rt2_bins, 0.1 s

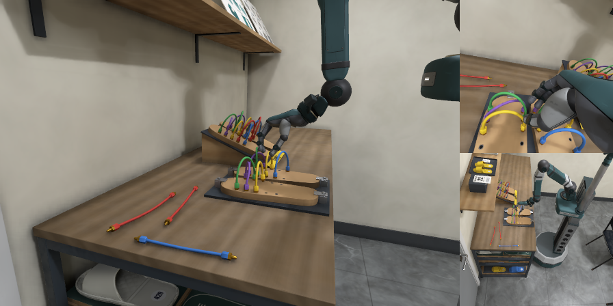R 502 107 126, 24 39 -89, 95 -30 12, 20, tips 15 29 125, 24 64 126, 7 65 125. Base. Camera 219 822 307, 48 -84 -25, -87 -50 1

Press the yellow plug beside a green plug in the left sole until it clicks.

0 128 127 119 131 128 125 202 128 128 128 128 128 128 128 128 128 128 128 128
